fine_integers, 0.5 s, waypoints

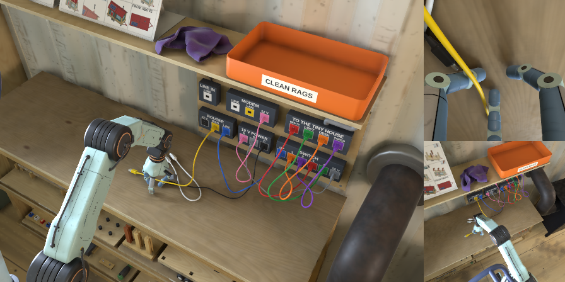R 507 120 15, -12 11 -99, -77 61 16, 34, tips 0 -22 143, 23 14 146, -23 13 147. Base. Camera -287 -632 1298, 61 38 -70, 52 -85 0
50708,11969,1515,13338,-27621,-2318,3392,0,-2183,14349,2324,1356,14603,-2268,1302,14667,0,0,0

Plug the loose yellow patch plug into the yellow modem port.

51167,11970,3284,13334,-27609,-2336,4609,0,-3785,14798,2343,1409,14689,-2364,1343,14636,0,2,-1
